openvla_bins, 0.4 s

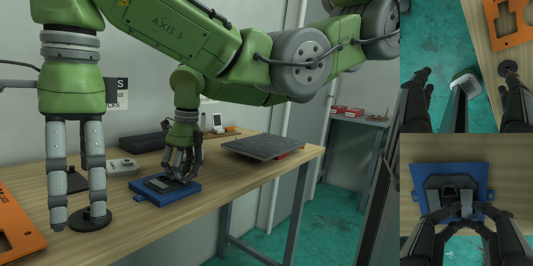R -46 115 692, -9 97 24, 67 -12 73, 15, tips 18 -15 146, 18 17 146, -18 4 141, -18 -6 142. L -156 64 335, -8 97 24, -45 -25 86, 126, tips 18 74 147, 18 -74 147, -18 -74 147, -18 74 147. Base. Camera 318, 7 -97 -24

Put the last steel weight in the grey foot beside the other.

129 129 128 129 128 129 2 128 125 130 128 132 132 128 130 130 128 126 130 128 128 128 128 128 128 255 128 128 128 128 128 128 128 128 128 128 128 128 128 128 128
